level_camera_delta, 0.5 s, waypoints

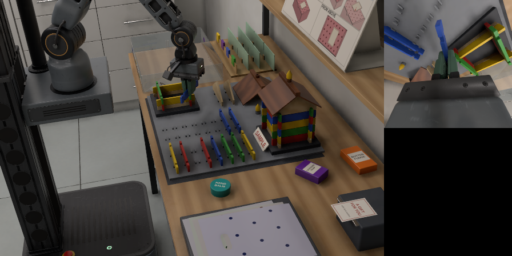R -63 783 1473, 1 100 0, -92 1 40, 5. Base. Camera 890, -4 53 84, 100 7 0

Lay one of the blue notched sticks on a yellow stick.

R446500601501585501495 B500500500
